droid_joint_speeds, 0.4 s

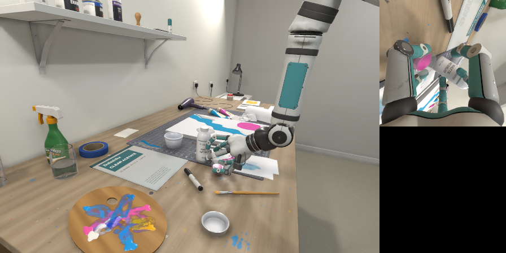R joints 30 54 123 -29 -53 38, 587 -196 58, 83 -4 -56, 42 -61 67, 72, tips 0 -50 146, 38 -13 145, 24 33 144, -24 34 145, -43 -10 145. Torso joints 856. Camera 374 448 407, 42 -85 -33, -89 -45 4

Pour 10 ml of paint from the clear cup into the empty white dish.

[0.00, -0.03, 0.02, 0.00, 0.01, 0.00, 0.59, 0.000, -0.002, 0.002, 0.008, -0.002, 0.003, 0.004, 0.005, 0.005, -0.004, 0.006, 0.003, -0.006, -0.009, 0.004, 0.000]
